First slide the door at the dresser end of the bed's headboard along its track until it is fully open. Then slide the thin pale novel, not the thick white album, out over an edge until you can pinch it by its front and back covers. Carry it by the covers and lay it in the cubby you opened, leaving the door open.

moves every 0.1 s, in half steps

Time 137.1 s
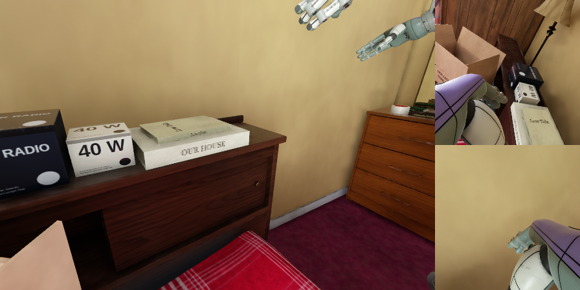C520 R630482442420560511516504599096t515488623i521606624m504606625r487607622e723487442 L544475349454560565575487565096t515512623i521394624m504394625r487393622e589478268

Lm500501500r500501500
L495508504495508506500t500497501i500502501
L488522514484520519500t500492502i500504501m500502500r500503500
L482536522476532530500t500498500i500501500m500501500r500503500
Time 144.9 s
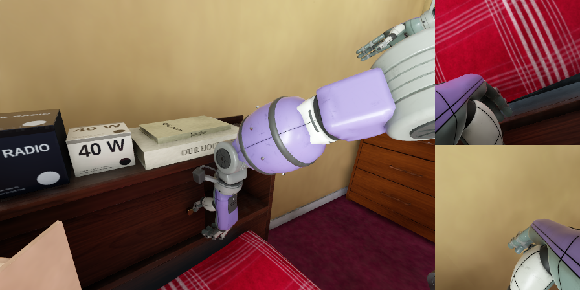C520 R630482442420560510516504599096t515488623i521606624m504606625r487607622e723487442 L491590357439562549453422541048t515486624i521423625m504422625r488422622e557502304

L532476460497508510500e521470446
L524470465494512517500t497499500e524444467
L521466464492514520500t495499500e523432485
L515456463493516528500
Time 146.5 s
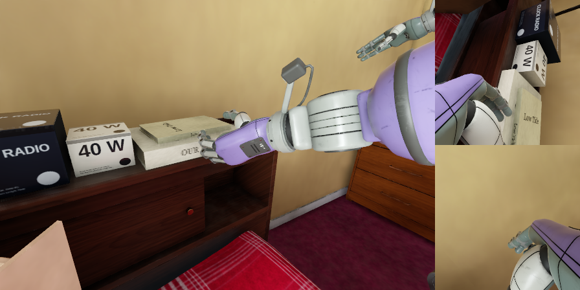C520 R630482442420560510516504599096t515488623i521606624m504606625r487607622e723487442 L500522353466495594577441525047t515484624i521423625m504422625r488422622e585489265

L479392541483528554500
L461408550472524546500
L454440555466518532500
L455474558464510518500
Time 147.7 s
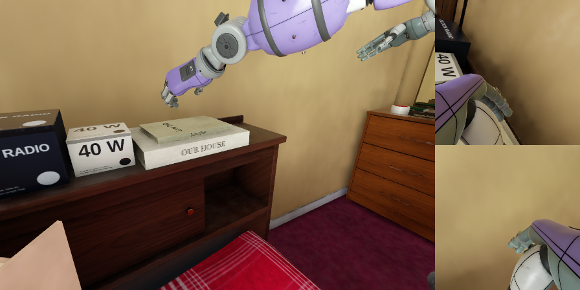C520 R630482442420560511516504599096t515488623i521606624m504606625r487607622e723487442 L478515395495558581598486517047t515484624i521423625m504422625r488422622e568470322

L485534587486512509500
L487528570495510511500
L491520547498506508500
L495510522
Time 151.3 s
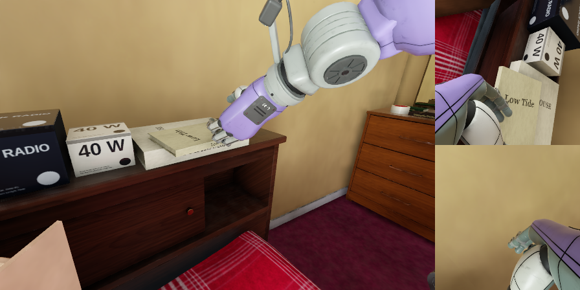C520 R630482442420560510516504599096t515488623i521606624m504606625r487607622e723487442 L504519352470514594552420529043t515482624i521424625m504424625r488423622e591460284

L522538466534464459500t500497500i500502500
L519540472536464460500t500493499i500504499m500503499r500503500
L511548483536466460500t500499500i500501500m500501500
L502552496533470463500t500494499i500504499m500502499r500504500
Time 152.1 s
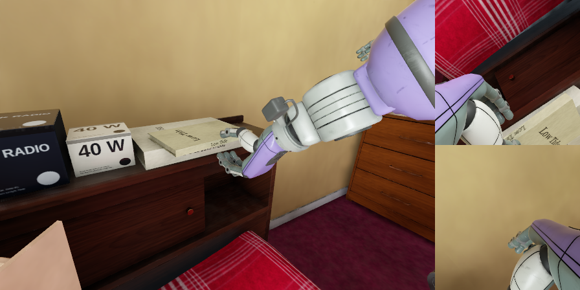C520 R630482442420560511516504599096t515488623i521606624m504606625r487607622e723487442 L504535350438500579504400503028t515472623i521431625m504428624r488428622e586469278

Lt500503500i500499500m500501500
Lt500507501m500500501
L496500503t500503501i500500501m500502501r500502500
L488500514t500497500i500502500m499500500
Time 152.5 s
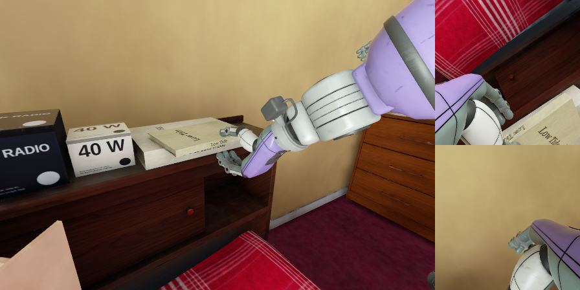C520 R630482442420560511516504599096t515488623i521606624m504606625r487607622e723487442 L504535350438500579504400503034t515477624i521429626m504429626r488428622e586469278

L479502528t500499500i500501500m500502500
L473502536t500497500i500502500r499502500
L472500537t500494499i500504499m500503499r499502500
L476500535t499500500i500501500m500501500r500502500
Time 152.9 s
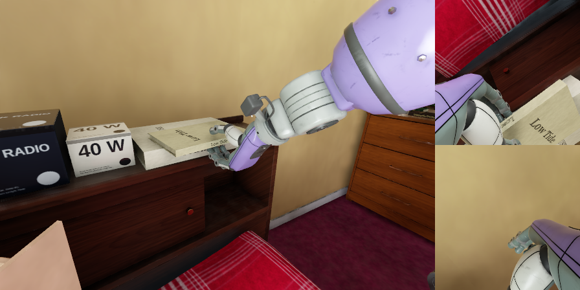C520 R630482442420560511516504599096t515488623i521606624m504606625r487607622e723487442 L498535357439500579504400503026t515473624i521432625m504431625r487431622e580470284

L478502529500498500500t500494499i500504499m500502500
L486502518t500502501i500499501
L495500504t500497500i500501500m500501500
Lt500503500i500499500
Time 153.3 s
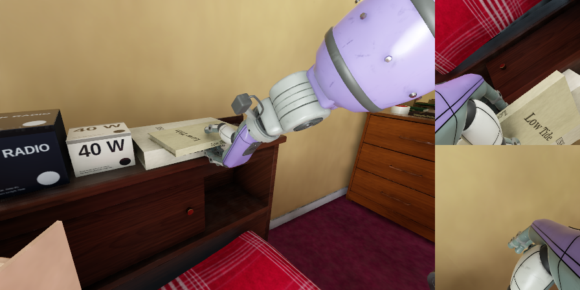C520 R630482442420560511516504599096t515488623i521606624m504606625r487607622e723487442 L496535360438500578504400503024t515472624i521433625m504432625r488432622e577470288

Lt500499500i500503500m500502500r500503500
Lt500497500i500504500m500505500r500505500
Lt500497500
L500500500t500497500i500505500m500505500r500505500
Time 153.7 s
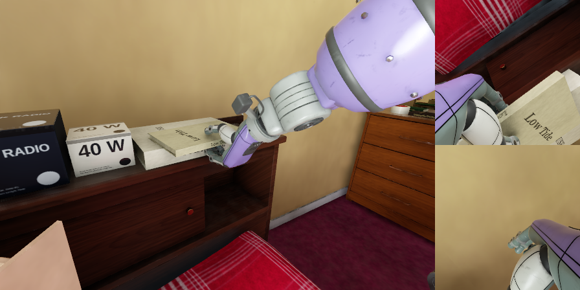C520 R630482442420560511516504599096t515488623i521606624m504606625r487607622e723487442 L496535360438500578504400504018t515470624i521437625m504437625r488436622e578470288

Lt500497500i500504500m500505500r500505500
Li500504500m500505500r500505500
Lt500497500i500505500m500505500r500505500
Lt500497500i501500500m500501500r500505500
Li500502499m500501499r500505500
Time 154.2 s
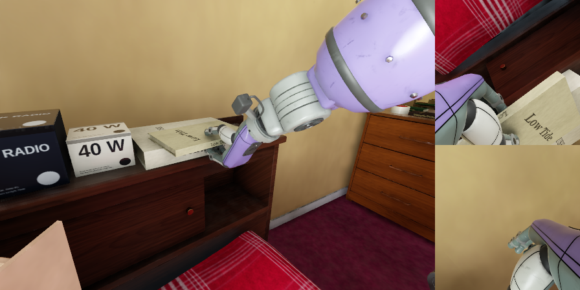C520 R630482442420560511516504599096t515488623i521606624m504606625r487607622e723487442 L496536360438500578504400504012t515467624i521440626m504441626r488442622e578470288

Lt501489496i500506497m500503498r500502499
Lt502481493i499512496m500506497r500504498
Lt502479491i499512495m500507497r500505498
Li499512496r501504498
Li499512496
Lt502480493r501504498
Lr500503499
hold
L501496498502500501500
L505482494507502504500
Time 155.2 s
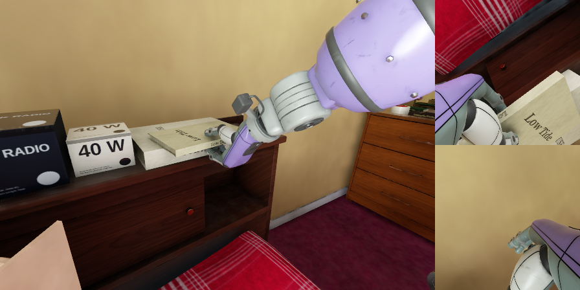C520 R630482442420560510516504599096t515488623i521606624m504606625r487607622e723487442 L496535360438500578504400503009t515465624i521441625m503442625r487443622e578470288

L512468486512502508500
L527470469510502507500
L547480452505502503500
L561488437500504500500
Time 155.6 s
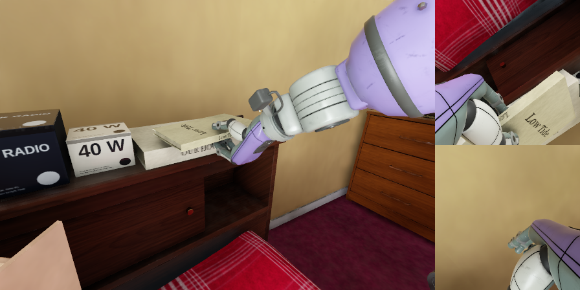C520 R630482442420560510516504599096t515488623i521606624m504606625r487607622e723487442 L501530354439493579508400498009t516465624i521441625m503442625r487444621e585472277

L570494428498504499500
L574508430497504496500
L573526441496504495500
L565556470492504494500
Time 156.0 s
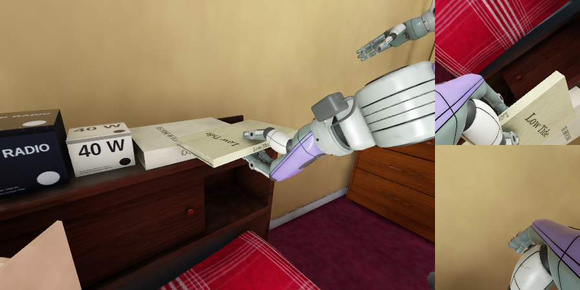C520 R630482442420560510516504599096t515488623i521606624m504606625r487607622e723487442 L517532340441496581506400500009t516465624i521441625m503442625r487444621e600470266

L555586499490504493500
L541604521490504493500
L534606531492504494500
L534606535492502494500t500480492i500513495m501505498e448578491
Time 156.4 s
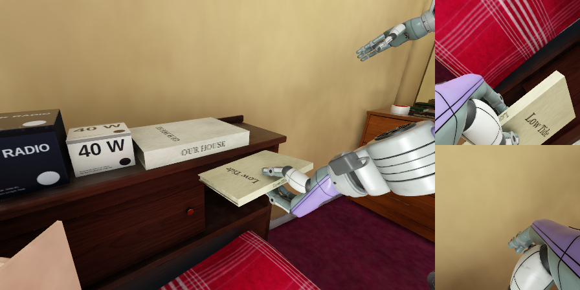C520 R630482442420560510516504599096t515488623i521606624m504606625r487607622e723487442 L527553342443504582501400506009t516465624i521441625m503442625r487444621e594480263

L532606534491502495500
L531606536489502495500
L528604537492502494500
L523594539492502494500
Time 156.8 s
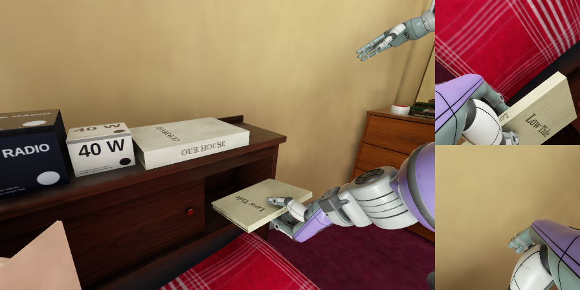C520 R630482442420560510516504599096t515488623i521606624m504606625r487607622e723487442 L533576350445512583498401513009t516466624i521442625m504442625r487443621e583498264

L518584539494502495500
L510570534496500495500
L508556529496500498500
L503530515
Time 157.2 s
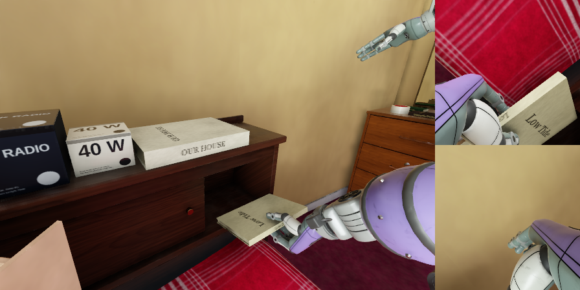C520 R630482442420560511516504599096t515488623i521606624m504606625r487607622e723487442 L536592358446516583495401517009t515466624i521442625m504442625r487443621e573509271

L502510505
hold
hold
L486508518
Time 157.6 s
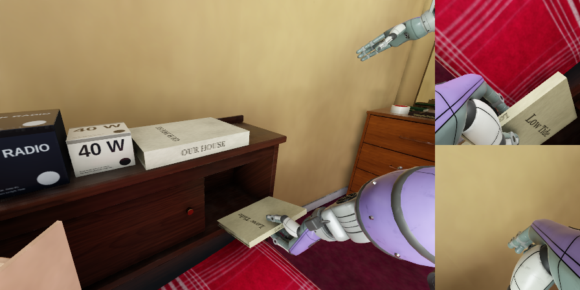C520 R630482442420560511516504599096t515488623i521606624m504606625r487607622e723487442 L536593358446517582495402517009t515466624i521442625m504442625r487443621e572510272

L474516538498498499500
L465520554
L463518555499498502500
L461514559
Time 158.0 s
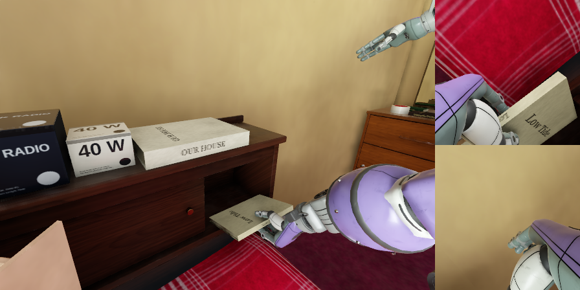C520 R630482442420560511516504599096t515488623i521606624m504606625r487607622e723487442 L529597368445518582495402518009t515466624i521442625m504442625r487443621e565515282

L460512560500500500500
L468516549498500499500t500479492m500505499r501503499
L479522532496500498500
L490526515496500498500
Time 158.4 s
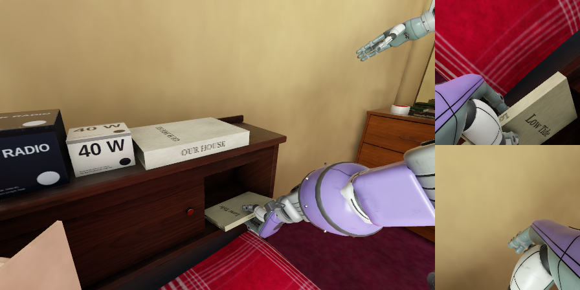C520 R630482442420560511516504599096t515488623i521606624m504606625r487607622e723487442 L522601379445519581494402520009t515466624i521442625m504442625r488443622e561521291

L496528507497500496500
L499526502496500495500
L500524500495500493500
L500522500494498490500e494500517
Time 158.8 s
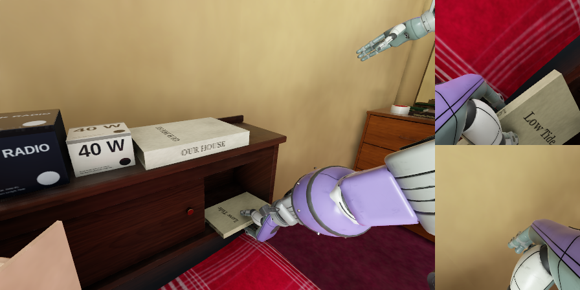C520 R630482442420560511516504599096t515488623i521606624m504606625r487607622e723487442 L522607380446524581491403522009t515465624i522441625m504442626r488442622e560523295

L500518500496498491500t501485495i499510497m501505498
Lt500495499i500504499m500502499r500502499
L501506498497500496500t500501500i500500499m500500499r500501499
Lt500502500i500499499m500499499r500500499
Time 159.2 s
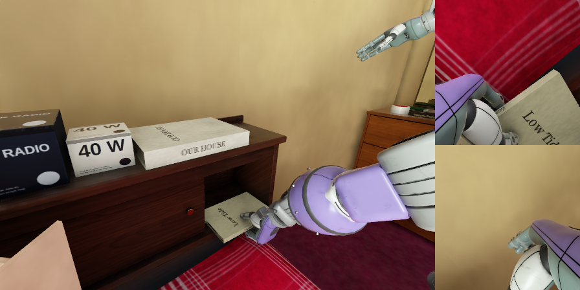C520 R630482442420560511516504599096t515488623i521606624m504606625r487607622e723487442 L522609380446527580487404524011t515466624i522440626m504440626r488440623e559523296

Lt501502500i500498500r500499499
Lt501502500i500498500m500498500r500498500
Lt501505500i500495500m500493500r500493500
Lt500509500i500492500m500491500r500490500
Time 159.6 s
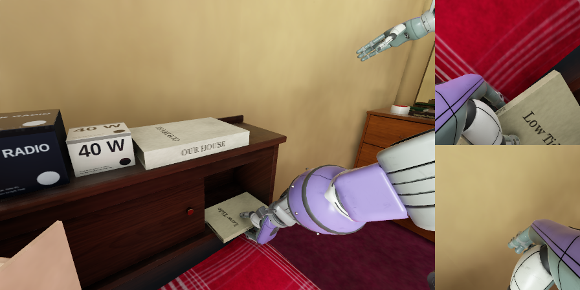C520 R630482442420560511516504599096t515488623i521606624m504606625r487607622e723487442 L522610380447528580487404525017t515470624i522438625m504438626r488438622e559523297

hold
Lt500504500r500496500
Li499499500
hold
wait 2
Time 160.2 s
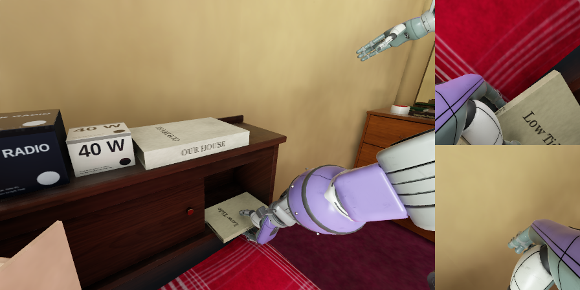C520 R630482442420560511516504599096t515488623i521606624m504606625r487607622e723487442 L522610380447528580486404525031t515476624i521431625m504431626r488430622e559523297

L509496482496500495500t500503501i500497500m500497500r500497500
L521490464491500491500
L524484458489498490500t500506500i500494500m500494500r500494500
L520478465488500489500t500501500i500498500m500498500r500498500
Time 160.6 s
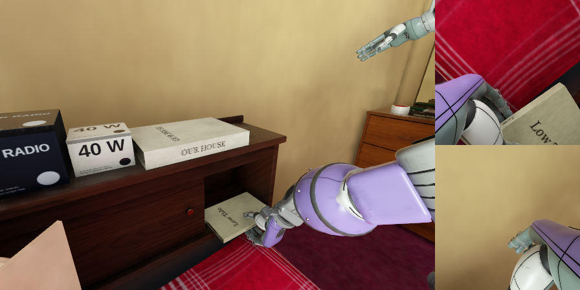C520 R630482442420560511516504599096t515488623i521606624m504606625r487607622e723487442 L525608373448535578481406530037t515479625i521428625m504427626r488427622e561520291

L510468480486500488500t500506500i500494500m500494500r500494500
L499456497483500489500t500501500i500498500m500498500r500499500
L494462512483500489500t500506500i500494500m500494500r500494500
L486472522487500491500
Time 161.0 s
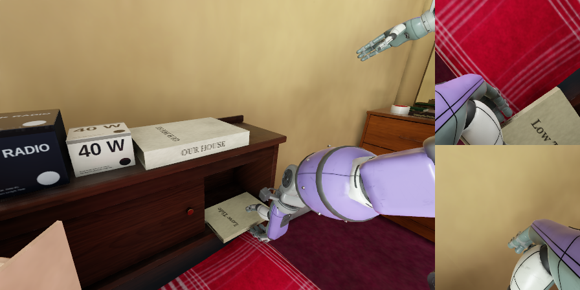C520 R630482442420560511516504599096t515488623i521606624m504606625r487607622e723487442 L526601372451548573474412540045t515483625i521423625m504423626r488423622e562518288

L479486532492500494500
L474496538496500495500
L469500547m500499500
L466500552
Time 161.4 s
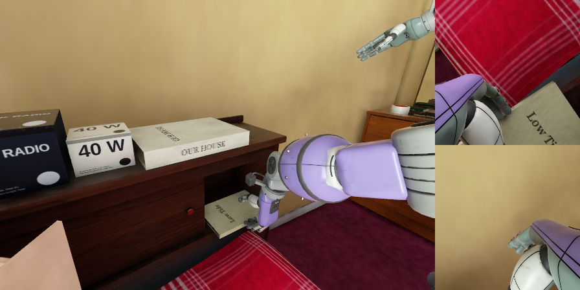C520 R630482442420560511516504599096t515488623i521606624m504606625r487607622e723487442 L521599379453553571471415544052t515487625i521420625m504420625r488419622e559519296

L465500554
L465500552503500504500
L469500547510500507500
L476502537517500511500
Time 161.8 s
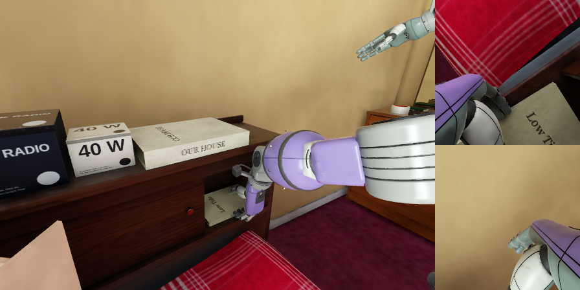C520 R630482442420560511516504599096t515488623i521606624m504606625r487607622e723487442 L514599390452550572472413542053t515487625i521419625m504420625r488419622e556522306

L486502522513500509500i500501500m500499500
hold
hold
Lm500498501
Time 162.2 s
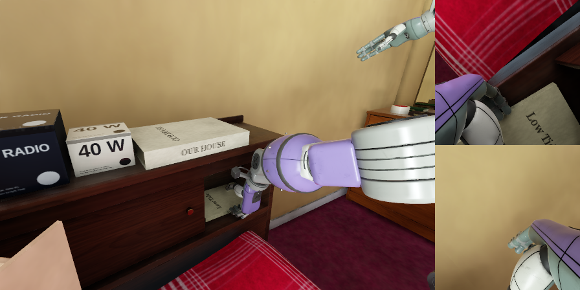C520 R630482442420560511516504599096t515488623i521606624m504606625r487607622e723487442 L512599393451544575476410537053t515487625i521419625m504420625r488419622e556523307

L501498498t500503500i500498500m500495501r500497500
L509488482i500497500m500493501
L522476466500498500500
L531470453498498499500t500507500i500493500m500494500r500494500
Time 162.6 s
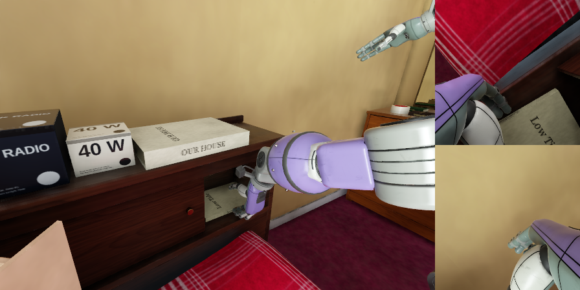C520 R630482442420560510516504599096t515488623i521606624m504606625r487607622e723487442 L515595388450544575476410537060t515490625i521416625m504414626r488416622e557521302

L536468447496496498500t500503500i500497500m500499499r500497500
L540470440495494497500t500507500i500493500m500495499r500492500
L544470437494494495500t500503500i500497500m500498500r500497499
L544470437494494495500t500508500i500492500m500493500r500492499
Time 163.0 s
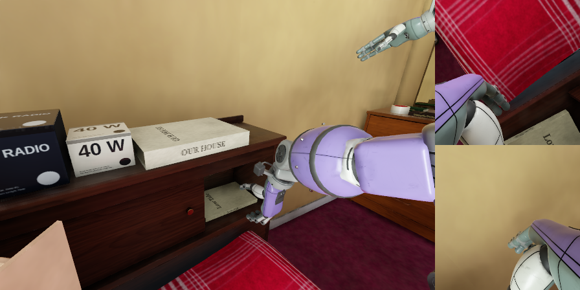C520 R630482442420560510516504599096t515488623i521606624m504606625r487607622e723487442 L524589375448548571472412539072t515496625i521410626m504409625r487409622e561517289

L543472439494492495500t500503500i500498500m500498500r500498500
Re500500500 L536476447494494495500t500507500i500493500m500493500r500493500e528492449
L530480455496496495500t500510499i500491500m500490500r500492500
L517488475496498498500t500512498i500491499m500487500r500488500
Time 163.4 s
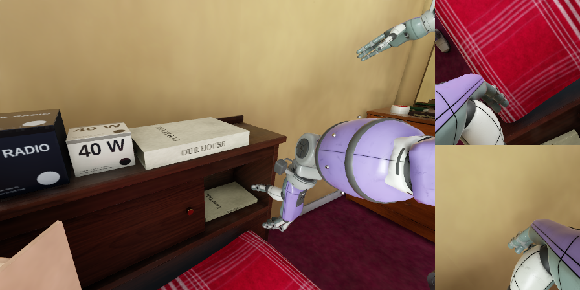C520 R630482442420560510516504599096t515488623i521606624m504606625r487607622e723487442 L531584364447552567468415541092t515506624i521399626m504400626r487401622e567514278

L506498492498498499500i500492499r500491500
hold
hold
hold
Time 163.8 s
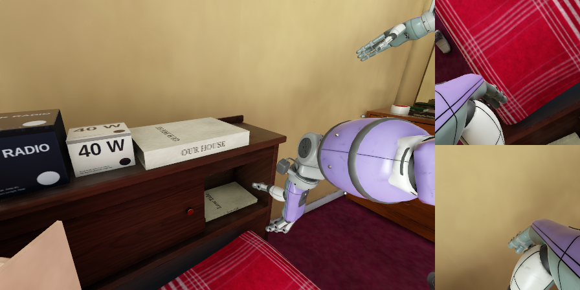C520 R630482442420560511516504599096t515488623i521606624m504606625r487607622e723487442 L532584364446553566467415541096t515512623i521394624m504394625r487393622e568514278

hold
hold
hold
hold
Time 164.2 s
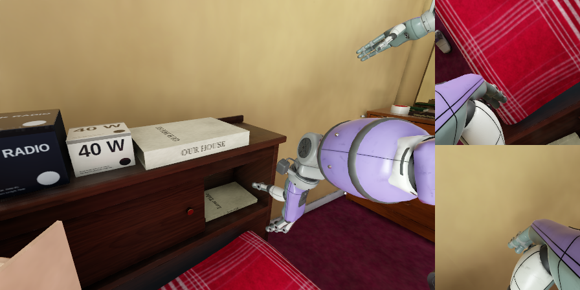C520 R630482442420560511516504599096t515488623i521606624m504606625r487607622e723487442 L531584364446553566467415541096t515512623i521394624m504394625r487393622e568514278

hold
hold
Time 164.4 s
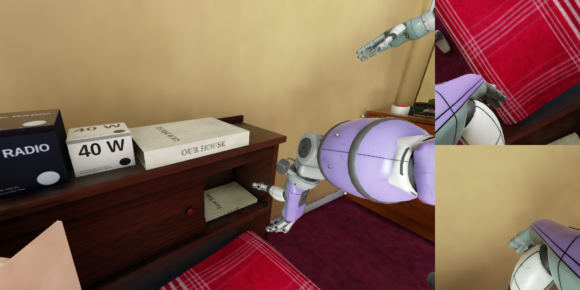C520 R630482442420560511516504599096t515488623i521606624m504606625r487607622e723487442 L531584364446553566467415541096t515512623i521394624m504394625r487393622e568514278

hold
hold
hold
hold
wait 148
done
